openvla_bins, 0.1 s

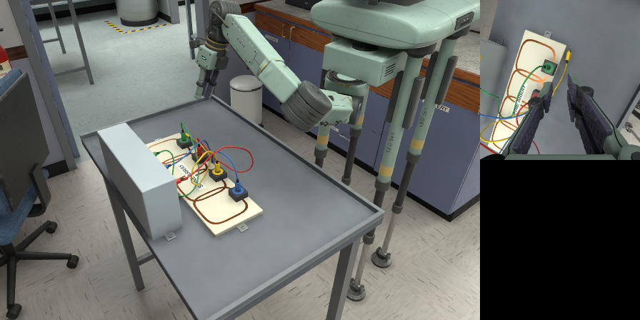R -117 -210 1155, -31 78 55, 53 -34 77, 22. Base. Camera 1531, -2 -81 -59

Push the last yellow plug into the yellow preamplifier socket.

127 142 139 124 139 135 47 128 128 128
